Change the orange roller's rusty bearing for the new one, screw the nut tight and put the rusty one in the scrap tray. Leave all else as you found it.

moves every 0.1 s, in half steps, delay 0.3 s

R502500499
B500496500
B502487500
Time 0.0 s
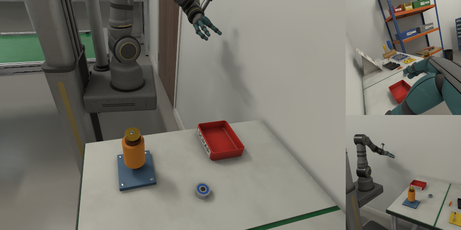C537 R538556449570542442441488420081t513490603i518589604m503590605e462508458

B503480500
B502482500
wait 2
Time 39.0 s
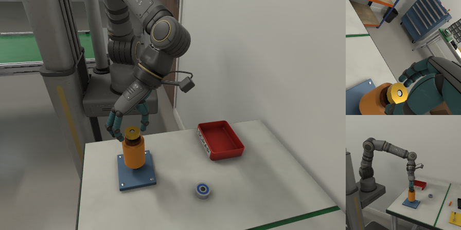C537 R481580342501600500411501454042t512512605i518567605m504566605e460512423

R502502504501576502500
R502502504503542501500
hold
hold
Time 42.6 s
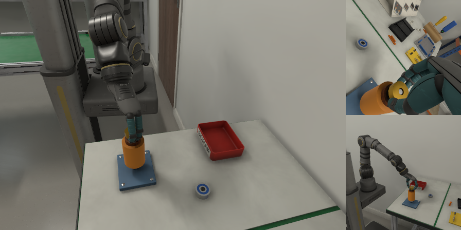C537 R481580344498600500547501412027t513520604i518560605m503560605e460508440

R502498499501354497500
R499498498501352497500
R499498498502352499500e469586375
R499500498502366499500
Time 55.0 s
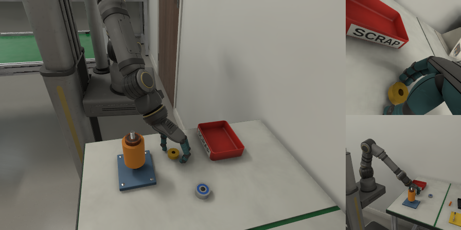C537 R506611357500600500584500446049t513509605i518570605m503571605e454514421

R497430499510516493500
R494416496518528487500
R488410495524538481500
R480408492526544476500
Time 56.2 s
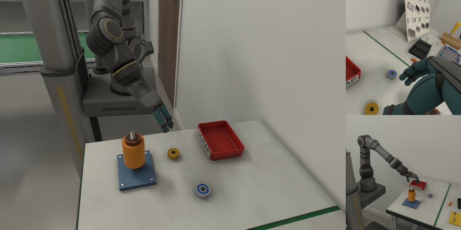C537 R496577353538591518543499410050t513508605i518570605m503571605e460508440

R412488475506550462500
R414508475502546463500
R420524477500542469500
R441534485499532476500
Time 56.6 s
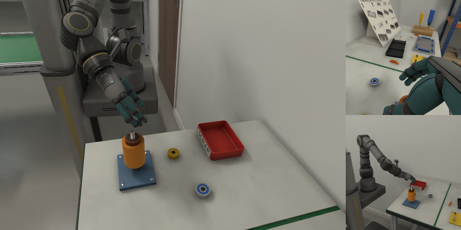C537 R483570349563578508513500401050t513508605i518570605m503571605e460508443

R464534491498522483500
R485524496
R496514497500506496500
R500504500
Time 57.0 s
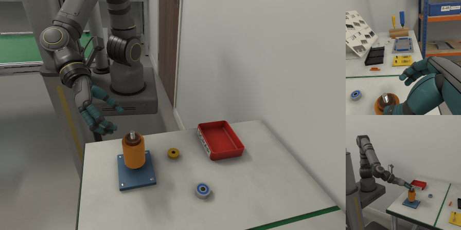C537 R471574345576565492490500401050t513508605i518570605m503571605e457508441

hold
hold
hold
Ri500501500m500499500
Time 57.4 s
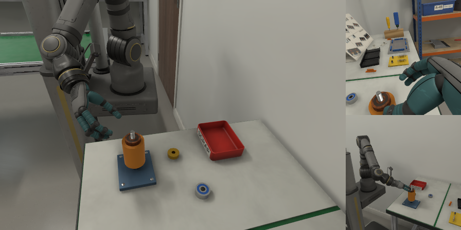C537 R470576345577563489486500401050t513508605i518570605m503571605e456508439

Rt500495501i499506501m500490496
Rt500489500i497512500m501475484
Rt500484499i496516499m502470468
Rt500485498i496513498m502477464
Rm501488475
Rm501496489
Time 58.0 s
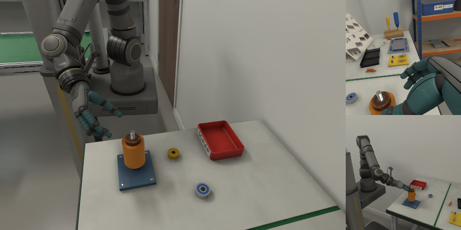C537 R470576345577563489486500401052t513502605i516579606m504554597e456508440

Rm500499494
hold
R508504498t500505501i500495501
R521514497t500511501i500489501
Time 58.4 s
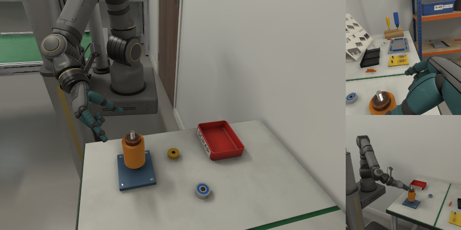C537 R470576345577563489486500401061t513489603i513589604m505536566e456508440

R533526495t500513501i500489501
R542536495t500513500i500488500
R544538494t500512500i500488500
R542536495t500504500i500495500
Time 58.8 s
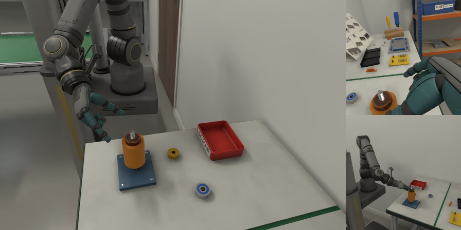C537 R471577344577563489486500401050t513496604i513581605m505537563e456508439

R534528497t500510500i500489500m500500498
R521516498t500501500i500499500m500499500
Rt500507500i500493500m500500499
Rt499500500i500502500m500500501
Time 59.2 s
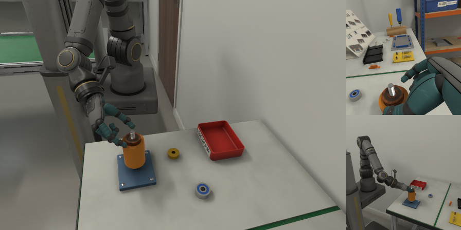C537 R478584344577563489486500401034t513507604i513570605m505537563e455509436

Rt499500500
Rt500499500
Rt500502500i499497500
Rt500505500i499495500
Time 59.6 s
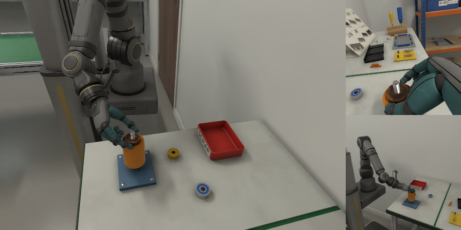C537 R480585343577563489486500401026t513512605i513566605m505537562e455509435

hold
Rt500505500i500495500
Rt500504500i500495500
Rt501500500i500499500
Rt501505499i501494499m500500499
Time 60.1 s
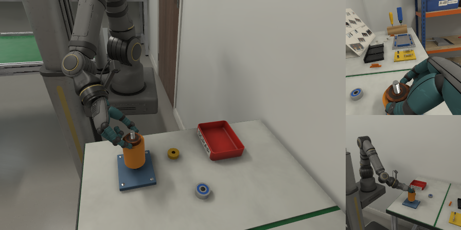C537 R480585343577563489486500401023t512515605i512564605m505537562e455509435

Rt501510498i502489498m500500497
R503496501t501514497i502485497
R503482501m500500497
R502466499m500500497
R502450499
R502440499m500500497
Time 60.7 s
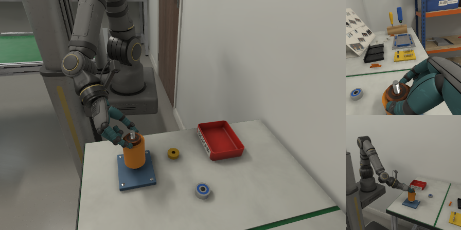C537 R480585343577563489486500401022t512516605i513563606m505537560e455509435

R504438503501498502500
R509442505499496503500
R530460512500490504500m500500498
R554480520500482504500
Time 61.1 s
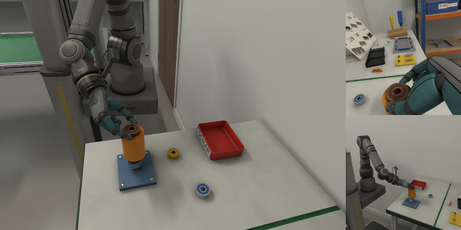C537 R480577343577563489486500401022t512516605i513563606m505537557e457508439

R580504532500472509500
R597522539499464512500t501514497i501486497m500501498
R606538543498456514500
R609544544499452516500
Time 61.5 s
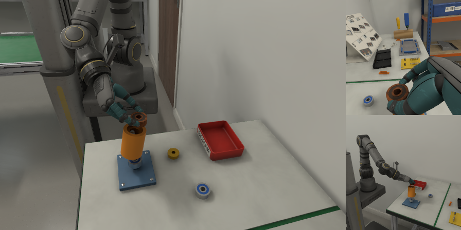C537 R485571346576565494493500400019t512518604i513560605m505537555e459508444

R606548543497450517500
R605550542497448517500
R605550542495448516500
R605552542494448514500
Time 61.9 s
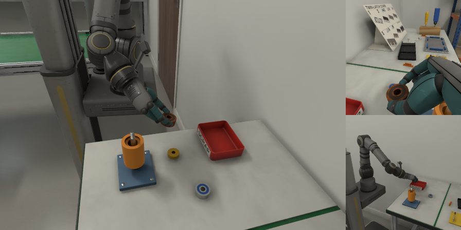C537 R503577353569571513518500402019t512518604i513560605m505538553e460508442

R605552542491448513500e499516436
R604554543491450513500
R602554543492456511500
R599552542492462511500
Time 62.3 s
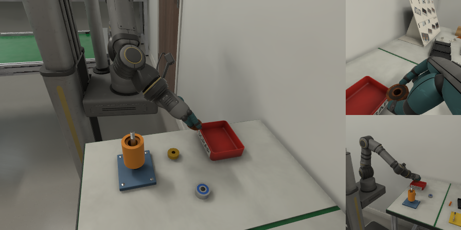C537 R520586361556578530547500412019t512518604i513560605m505538553e460509433

R582544535493470508500
R562534525494480505500
R534520514496488502500
R517508507
